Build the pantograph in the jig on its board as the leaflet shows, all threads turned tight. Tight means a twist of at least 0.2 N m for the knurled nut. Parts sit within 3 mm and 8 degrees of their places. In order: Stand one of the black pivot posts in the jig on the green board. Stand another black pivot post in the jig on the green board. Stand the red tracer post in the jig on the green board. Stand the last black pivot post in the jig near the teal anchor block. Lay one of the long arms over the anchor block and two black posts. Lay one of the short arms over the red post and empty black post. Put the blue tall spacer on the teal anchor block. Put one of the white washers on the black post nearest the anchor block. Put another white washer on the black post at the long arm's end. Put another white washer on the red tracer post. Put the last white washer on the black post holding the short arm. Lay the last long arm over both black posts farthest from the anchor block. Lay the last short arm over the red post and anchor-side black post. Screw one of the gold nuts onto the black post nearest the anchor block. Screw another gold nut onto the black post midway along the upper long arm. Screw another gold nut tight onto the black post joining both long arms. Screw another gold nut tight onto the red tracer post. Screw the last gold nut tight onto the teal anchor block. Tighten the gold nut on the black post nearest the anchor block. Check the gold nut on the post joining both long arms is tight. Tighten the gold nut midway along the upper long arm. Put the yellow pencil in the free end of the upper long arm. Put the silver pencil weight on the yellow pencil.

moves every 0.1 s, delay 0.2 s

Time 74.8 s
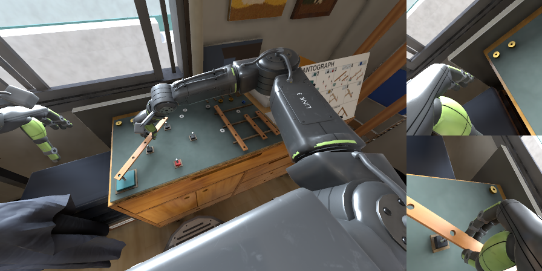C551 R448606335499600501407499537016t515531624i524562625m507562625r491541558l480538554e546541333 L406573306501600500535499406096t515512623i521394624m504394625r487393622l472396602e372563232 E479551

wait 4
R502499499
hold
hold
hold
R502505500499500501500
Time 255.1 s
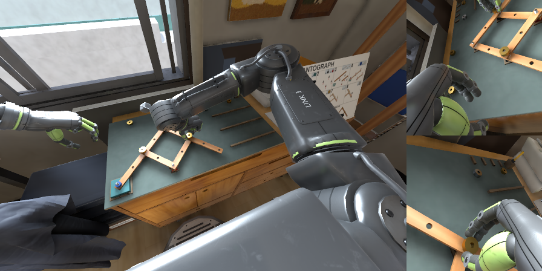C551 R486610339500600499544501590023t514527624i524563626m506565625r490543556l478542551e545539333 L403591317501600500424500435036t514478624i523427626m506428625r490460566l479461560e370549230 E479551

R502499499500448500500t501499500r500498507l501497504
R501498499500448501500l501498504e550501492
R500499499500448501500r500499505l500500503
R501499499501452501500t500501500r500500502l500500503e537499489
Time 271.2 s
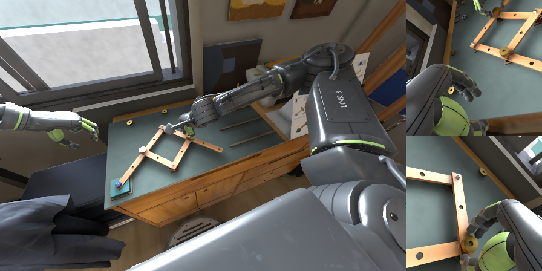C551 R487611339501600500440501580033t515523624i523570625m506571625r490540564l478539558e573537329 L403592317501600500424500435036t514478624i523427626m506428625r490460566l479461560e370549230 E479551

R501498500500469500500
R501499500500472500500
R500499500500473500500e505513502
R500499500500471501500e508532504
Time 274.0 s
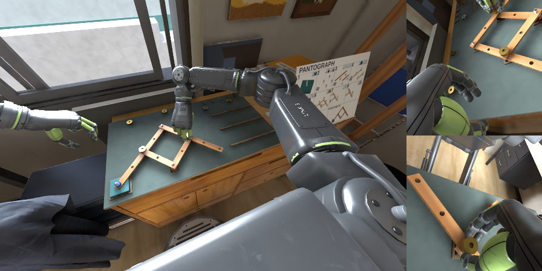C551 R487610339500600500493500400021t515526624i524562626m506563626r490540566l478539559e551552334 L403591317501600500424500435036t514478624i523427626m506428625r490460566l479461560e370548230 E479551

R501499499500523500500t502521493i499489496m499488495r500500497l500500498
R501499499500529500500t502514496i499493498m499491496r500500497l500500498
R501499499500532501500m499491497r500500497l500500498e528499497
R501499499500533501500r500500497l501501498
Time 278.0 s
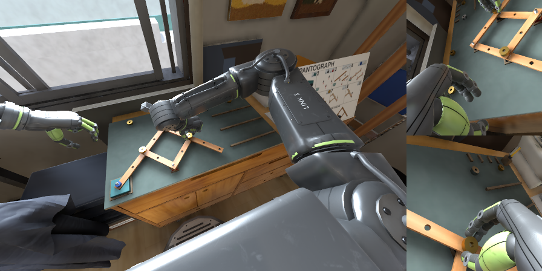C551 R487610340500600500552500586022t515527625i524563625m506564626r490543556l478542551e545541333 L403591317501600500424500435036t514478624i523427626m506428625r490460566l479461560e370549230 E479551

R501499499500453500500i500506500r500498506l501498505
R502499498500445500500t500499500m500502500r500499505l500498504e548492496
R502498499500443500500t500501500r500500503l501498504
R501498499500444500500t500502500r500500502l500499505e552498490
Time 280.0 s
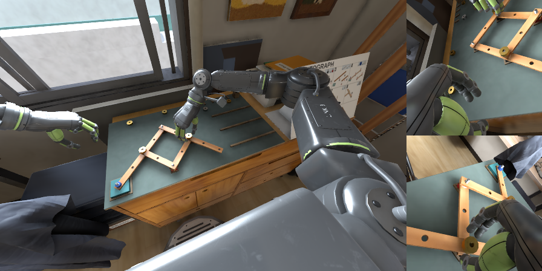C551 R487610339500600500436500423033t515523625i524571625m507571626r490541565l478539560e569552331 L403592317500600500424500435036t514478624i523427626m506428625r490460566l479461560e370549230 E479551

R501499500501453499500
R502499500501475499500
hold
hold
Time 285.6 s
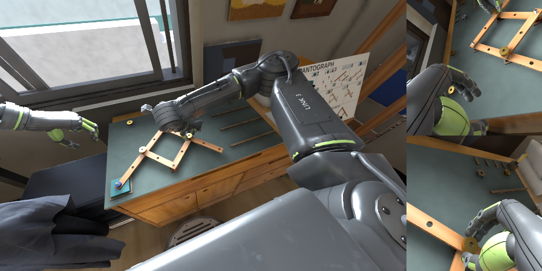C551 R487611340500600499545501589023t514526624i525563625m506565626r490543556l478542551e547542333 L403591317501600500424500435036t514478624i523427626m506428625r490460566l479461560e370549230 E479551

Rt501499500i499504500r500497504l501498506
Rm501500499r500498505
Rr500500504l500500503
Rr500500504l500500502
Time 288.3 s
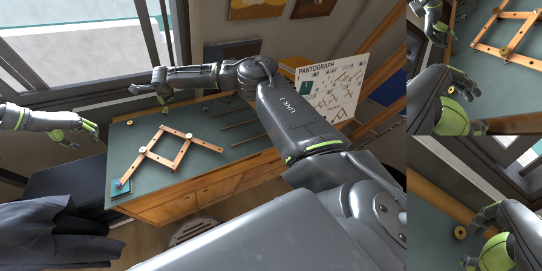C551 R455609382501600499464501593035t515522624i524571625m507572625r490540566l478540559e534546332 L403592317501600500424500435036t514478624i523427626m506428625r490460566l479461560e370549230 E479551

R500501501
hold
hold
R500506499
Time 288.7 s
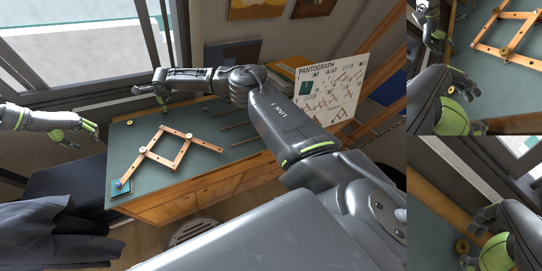C551 R452612386500600500456500590035t515522624i524571625m507572625r490540566l478540559e531550331 L403592317501600500424500435036t514478624i523427626m506428625r490460566l479461560e370549230 E479551

R500512499499501500500
R500513499
R501510499
R501506499
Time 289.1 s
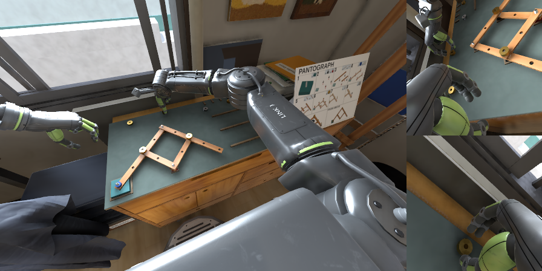C551 R451615386500600499457501590035t515522624i524571625m507572625r490540566l478540559e530551331 L403592317501600500424500435036t514478624i523427626m506428625r490460566l479461560e370549230 E479551

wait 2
R502499499
hold
Rt500505500i500495500m500496500
hold
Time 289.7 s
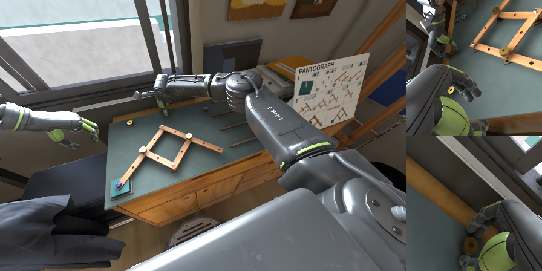C551 R451618386500600499457501590035t515522624i524571625m507572625r490540566l478540559e530553331 L403592317501600500424500435036t514478624i523427626m506428625r490460566l479461560e370549230 E479551

Rt500505500i500495500m500496500
Rt500505500i500495500m500496500
Ri500495500m500496500
Rt500504500i500495500m500496500
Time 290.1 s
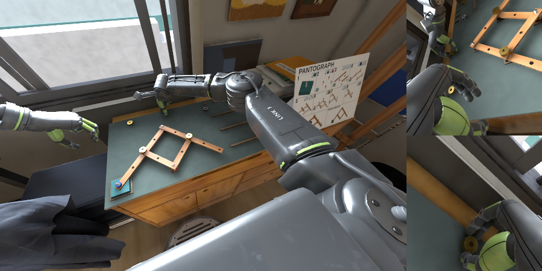C551 R451618386500600499457501590025t515527624i524566625m507568625r490540566l478540559e530553331 L403592317501600500424500435036t514478624i523427626m506428625r490460566l479461560e370549230 E479551

Rt500499500i500501500m500495500
Rt500504499i500498499m500499500
R501499499t501511497i499495498m499498498r500500498l501500499
Rt501514496i499494498m499497498r500500497l501500497
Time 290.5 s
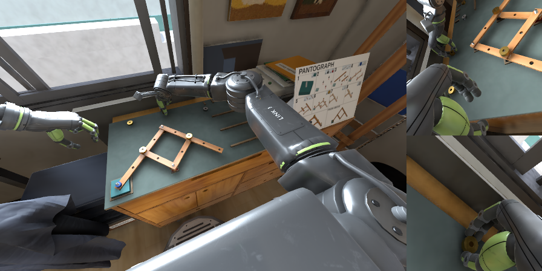C551 R451618386500600499457501590022t515527625i524564626m507564626r490540566l478540559e530553331 L403592317501600500424500435036t514478624i523427626m506428625r490460566l479461560e370549230 E479551

Rt501512497
Rm500495498r500500497
Ri499494498r500500497l500500498
Rt502511497l500500498
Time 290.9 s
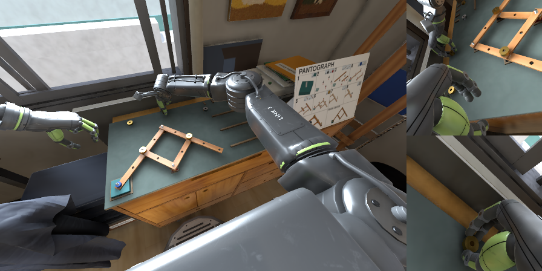C551 R451618386500600499457501590019t515530624i524563625m506565625r490540563l479540557e530553331 L403592317501600500424500435036t514478624i523427626m506428625r490460566l479461560e370549230 E479551

Rt502512497r500500497l500500498
R501497499i499494499r500500497l500501498
R502491497500499501500l500501498
R502485492500497501500i499493498m500494498r500501497l500501498
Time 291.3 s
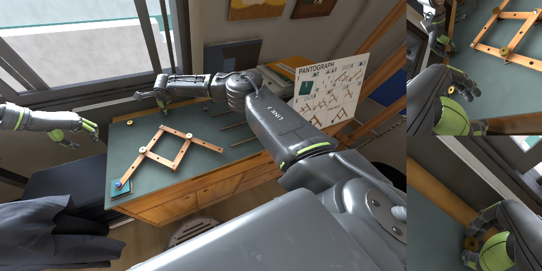C551 R451618386500600499457501590019t515530624i524563625m506565625r491540560l479540554e530553331 L403592317501600500424500435036t514478624i523427626m506428625r490460566l479461560e370549230 E479551

R504481481501492500500t501513496l500501498
R506480468500487500500e522483505
R507479460500485500500t501514496i499493498r499501499l500501499e525482504
R507480456500483500500t502515496i499492498m500493498e527484502
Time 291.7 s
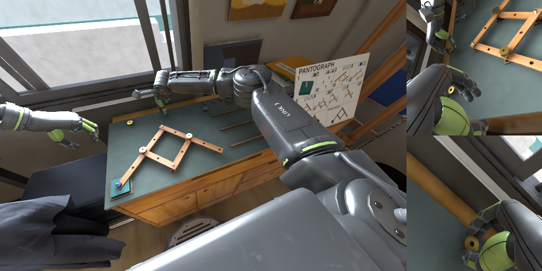C551 R452612380500600500449500586019t515530624i524563625m506565625r491541557l478541552e534550332 L403592317501600500424500435036t514478624i523427626m506428625r490460566l479461560e370549230 E479551

R507482456499482500500r499502499
R507484458499483500500
R505490467499487500500
R504496479500492500500
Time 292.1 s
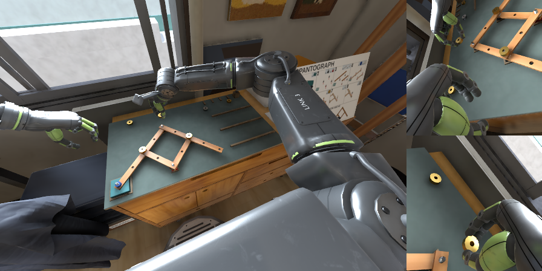C551 R454604362500600500429500571019t514530624i524563625m507565625r490542556l478542551e546542333 L403591317501600500424500435036t514478624i523427626m506428625r490460566l479461560e370549230 E479551

R502499490500496500500
hold
hold
R501507500499500500500
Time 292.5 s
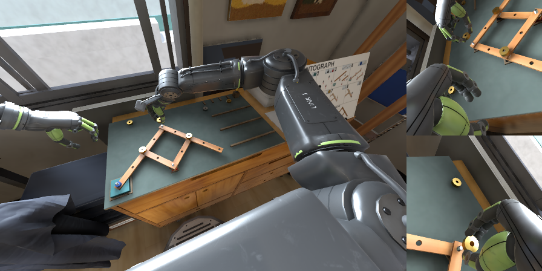C551 R455602354500600500422500563019t514530624i524563625m507565625r490543556l478542551e550541333 L403591317501600500424500435036t514478624i523427626m506428625r490460566l479461560e370549230 E479551

R501513500
R501514499
R502511499
R502508499e498500500
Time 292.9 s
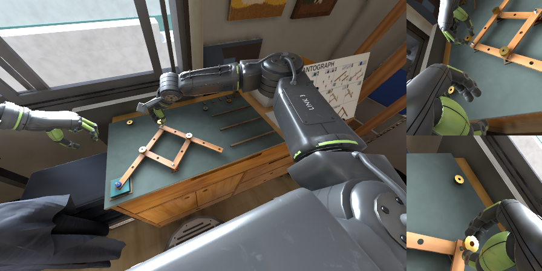C551 R455606354500600499422500563019t514530624i524563625m507565625r490543556l478542551e550543333 L403591317501600500424500435036t514478624i523427626m506428625r490460566l479461560e370549230 E479551

R501506499e497500500
hold
hold
Rt504515496m499493497
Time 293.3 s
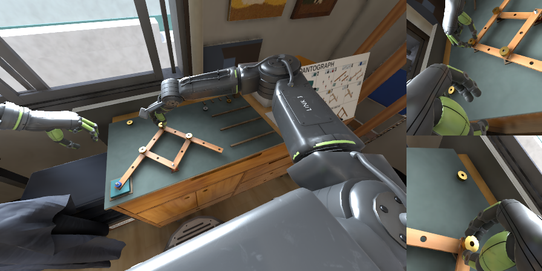C551 R455610354500600499422500563019t514530624i524562625m507565625r490543556l478542551e549544333 L403591317501600500424500435036t514478624i523427626m506428625r490460566l479461560e370549230 E479551

hold
Rt504517495i498491498m499492497
R501500500500504500500t503519494i498491497m500491497
R501500500500511500500t503520494i498489497
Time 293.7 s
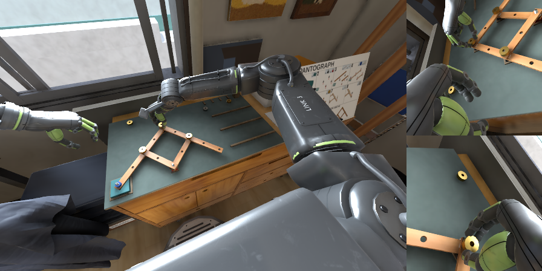C551 R455610354500600499422500563018t515530624i524562625m506564625r490543556l478542551e549545333 L403591317501600500424500435036t514478624i523427626m506428625r490460566l479461560e370549230 E479551

R501500499500521500500
R501500499500529500500
R500500500500532500500m499491496
R500500500500533500500e473499497
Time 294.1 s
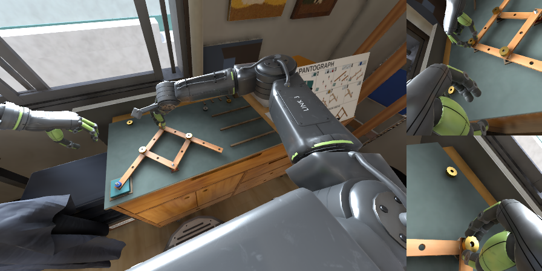C551 R455610354500600499438501579018t515530624i524562626m507564625r490543556l478542551e547544333 L403591317501600500424500435036t514478624i523427626m506428625r490460566l479461560e370549230 E479551

R501500500500534499500
R501500500500534499500
R501500499500533500500e468501492
R501500499500533500500
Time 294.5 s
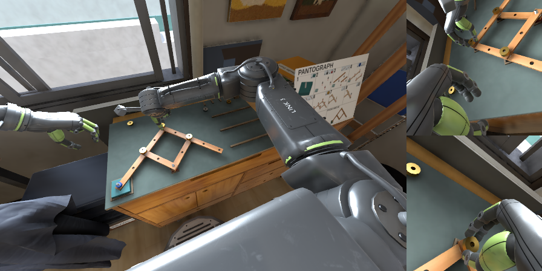C551 R455611355500600499483501599018t514530624i524561625m506564625r490543556l478542551e536545332 L403593317501600500424500435036t514478624i523427626m506428625r490460566l479461560e370549230 E479551

R501500500500533500500
R501500500500534500500
R501500500500534500500
R501500500500533499500e471516487
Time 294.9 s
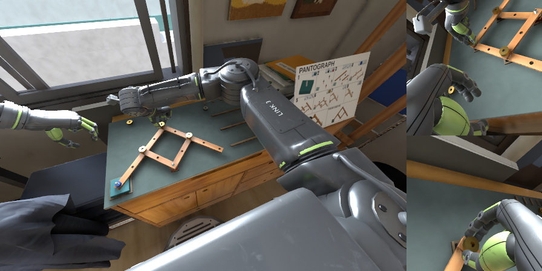C551 R455609355499600500533501595018t514530624i524561625m506564625r490543556l478542551e524545329 L403591317501600500424500435036t514478624i523427626m506428625r490460566l479461560e370548230 E479551

R501500500499533500500
R501500500499533500500
R501500499500533500500
R501500499500531500500
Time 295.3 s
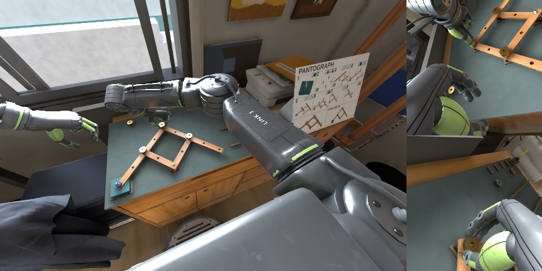C551 R455610355500600499575501567018t514530624i524561625m506564625r490543556l478542551e512551324 L403592317501600500424500435036t514478624i523427626m506428625r490460566l479461560e370549230 E479551

R501500499500519500500
hold
hold
hold
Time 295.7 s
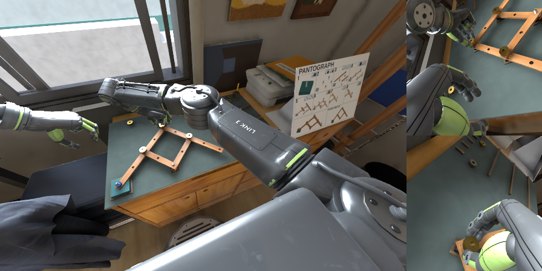C551 R455610355501600500593500536018t514530624i524561626m506564625r490543556l478542551e501555316 L403592317501600500424500435036t514478624i523427626m506428625r490460566l479461560e371549230 E479551

R502499499500498501500t502510497i499495498m500495498
R503498499500497501500t499500500i500499500m500499500
R503498499499496500500t500498500i500502500m500502500
R502498500499494500500t500496500i500504500m500504500
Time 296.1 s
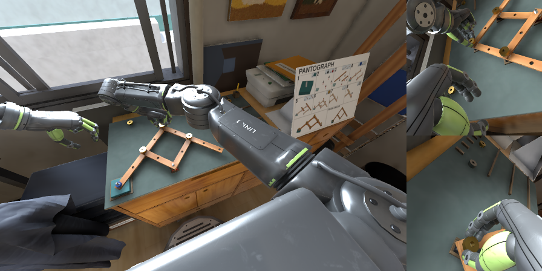C551 R455610355500600500593500538018t515530624i524562625m506564625r490543556l478542551e501555316 L403592317501600500424500435036t514478624i523427626m506428625r490460566l479461560e371549230 E479551

R501499500500480500500t500495500i500509500m500508500r500499502l500499501
R501499500500464501500t500495500i500508500m500506501r501497503l501498505
R502499500500455501500t500497500i500505500m500502501r500498506l500499503e539488524
R502499500500452500500t501499500i500501500m500499500r500499504l501499506
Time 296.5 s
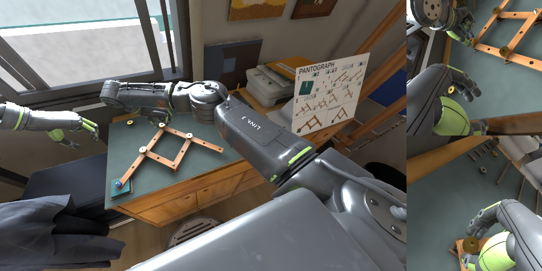C551 R455610355500600499582500557030t514525625i524568626m506570625r490542557l478541552e506554320 L404592317501600500424500435036t514478624i523427626m506428625r490460566l479461560e371549230 E479551

R501498499500450500500l500499504
R500499498500449501500r500500502e542490515
R501499498500449501500t500501500r500500502 Le500500500
R501499498500450500500r500500502l501500501
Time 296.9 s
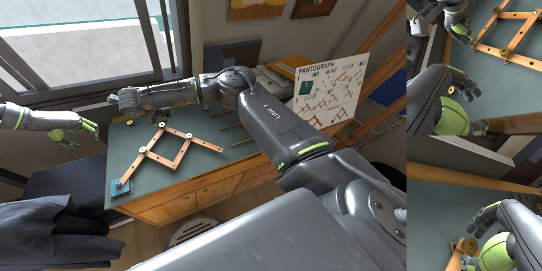C551 R455610355500600499522501598033t515523625i524571626m506570625r490540562l478540558e523549329 L403591317501600500424500435036t514478624i523427626m506428625r490460566l479461560e370548230 E479551

R501497499500449501500r500500502l501500501
R501501499499450500500r500500502
R501499500500455501500r500500502
R501499500500459501500e519500501 Le501500501
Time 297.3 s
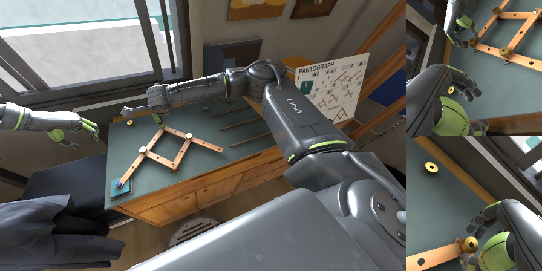C551 R455610355501600499448501585032t515523625i524571626m506570625r490540564l479539559e542547333 L403592317501600500424500435036t514478624i523427626m506428625r490460566l479461560e370549230 E479551

R501499500500462501500
R500498500500464501500
R501498500499465500500
R501499500500464500500
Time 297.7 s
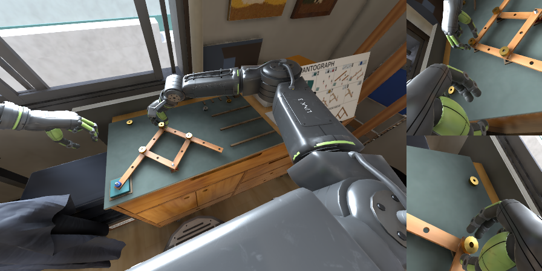C551 R455610355500600500408500540032t515523625i524571626m506570625r490540566l479539559e551547334 L403591317501600500424500435036t514478624i523427626m506428625r490460566l479461560e370548230 E479551

R501499499500463501500e486530499
R501500499500461501500
R502500499500458500500
R502499498501464500500
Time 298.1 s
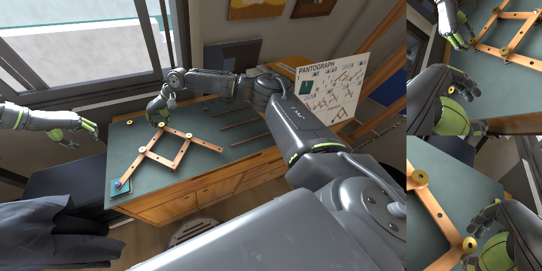C551 R455610355500600499401500487032t515524625i524571626m506570625r490540566l479539559e549557333 L403591317501600500424500435036t514478624i523427626m506428625r490460566l479461560e370548230 E479551

R501499498501481501500
hold
hold
hold
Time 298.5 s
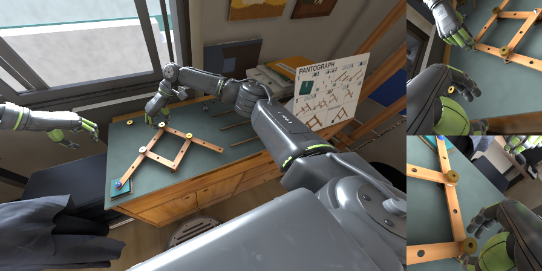C551 R455610354500600499414499449032t515523625i524571626m506570625r490540566l479539559e539561332 L403592317501600500424500435036t514478624i523427626m506428625r490460566l479461560e371548230 E479551

hold
Rt500505500i500494500m500496500
R501499500500501499500t500506500
Ri500494500m500496500
R501499499501501500500t500500499i500494500m500495500
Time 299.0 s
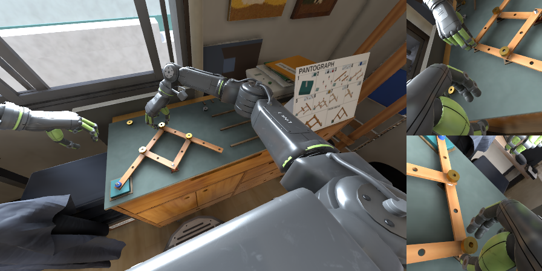C551 R455610355500600500414499449030t515524625i524570626m506569625r490540566l479539559e538561332 L403591317501600500424500435036t514478624i523427626m506428625r490460566l479461560e370548230 E479551

Rt500499500i500494500
R502499499500502500500i500499499m500495500
Rm500495500
R501499500500502500500m500498500
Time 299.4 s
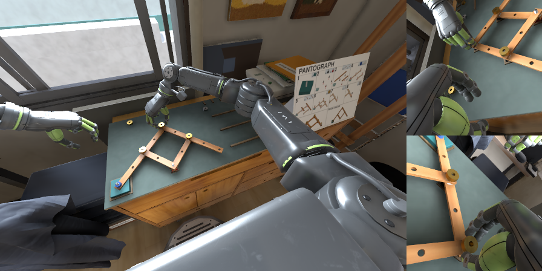C551 R455610355500600500413501450022t515526624i524562626m506563625r490540566l479539559e538561332 L403591317501600500424500435036t514478624i523427626m506428625r490460566l479461560e370548230 E479551

R501499499500507500500t501510498i499494499m500498498r500500499
R502499499500514500500t501516496i499491498m500495497r500500497l500500497
R502499500500523501500t501511497i499493499m500496498l501500497
R501499500500529501500t502512497i499494499m500495498r500500497
